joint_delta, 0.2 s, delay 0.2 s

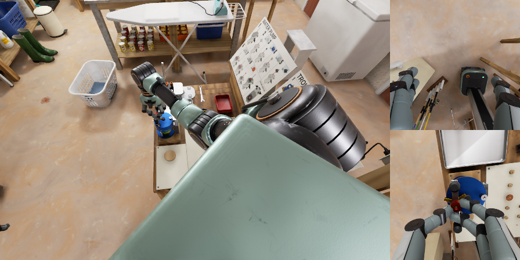R joints 30 12 68 10 -98 133, 574 -335 1002, 0 0 -100, -73 -68 0, 0, tips 0 -12 144, 12 15 147, -12 -4 141. L joints 29 15 84 14 -114 88, 552 337 1086, 0 0 -100, 0 -100 0, 126, tips 0 75 145, 12 -74 147, -12 -74 147. Torso joints 926. Base. Head -50 57. Camera 101 -54 1674, 35 -42 -84, -76 -64 0

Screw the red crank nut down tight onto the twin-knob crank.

R499501507502494514499t500499500i500501500m500501500 L499501502501500500500 B500500500
